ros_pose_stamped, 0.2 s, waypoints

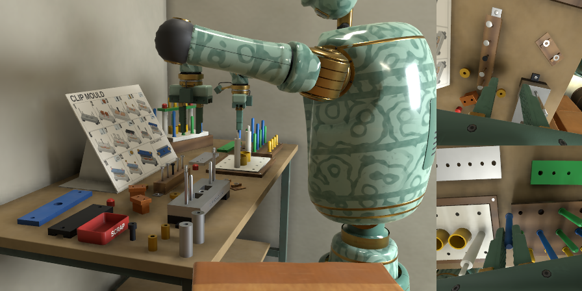R 508 -266 934, 0 0 -100, 35 -94 0, 11. L 461 156 991, 1 0 -100, -99 -17 -1, 34. Base. Camera -177 1209 1198, 45 -87 -20, -88 -47 1
right_pose: {position: {x: 0.5083, y: -0.2660, z: 0.9342}, orientation: {x: -0.984, y: -0.176, z: 0.000, w: 0.000}}
right_gripper: {position: 0.0109}
left_pose: {position: {x: 0.4608, y: 0.1562, z: 0.9907}, orientation: {x: -0.764, y: 0.645, z: -0.003, w: 0.002}}
left_gripper: {position: 0.0342}
base: {forward: 0.0000, left: 0.0000, turn_left: 0.000}

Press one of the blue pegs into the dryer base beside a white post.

right_pose: {position: {x: 0.5016, y: -0.2201, z: 0.9356}, orientation: {x: -0.984, y: -0.176, z: 0.001, w: 0.001}}
right_gripper: {position: 0.0000}
left_pose: {position: {x: 0.4610, y: 0.1566, z: 0.9906}, orientation: {x: -0.764, y: 0.645, z: -0.003, w: 0.001}}
base: {forward: -0.0001, left: 0.0000, turn_left: 0.000}
